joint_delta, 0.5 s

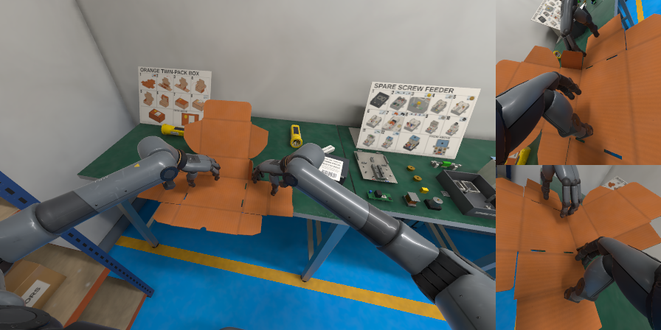R joints 42 34 -48 102 53 -60 8, 581 22 838, -1 9 -100, 60 80 7, 64, tips 17 6 124, 27 87 125, 6 87 124, -16 87 121. L joints 18 69 -27 120 66 -51 -14, 558 243 855, 20 9 -98, -59 80 -4, 69, tips 17 -4 123, 27 -89 125, 6 -90 125, -16 -90 121. Torso joints 594. Base. Head 9 43. Camera 132 13 1355, 72 12 -68, 16 -99 0

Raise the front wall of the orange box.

R500500500501500500500501t500500500i500500500m500500500r500500500 L588455471343761425050501t500500500i500500500m500500500r500500500 B500500500 E501500
